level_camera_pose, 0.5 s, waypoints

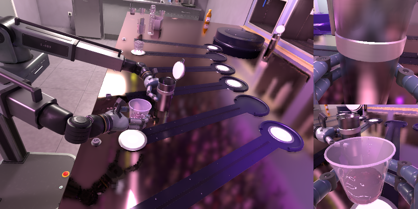R -11 449 546, 63 29 72, 75 0 -66, 61, tips 0 -44 145, 12 36 147, -12 33 146. L 99 496 759, 54 14 -83, -84 0 -54, 71, tips 0 47 145, 12 -41 147, -12 -41 147. Camera 555, 7 58 81, 99 -13 0
R497612387563529572575500434061t500500500i500500500m500500500 L525624440554514417416500446071t500500500i500500500m500500500

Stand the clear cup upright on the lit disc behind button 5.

R494628377565519573575500433046t500512499i500490498m500492498 L525624440554514417416500446056t500488499i500510499m500509499
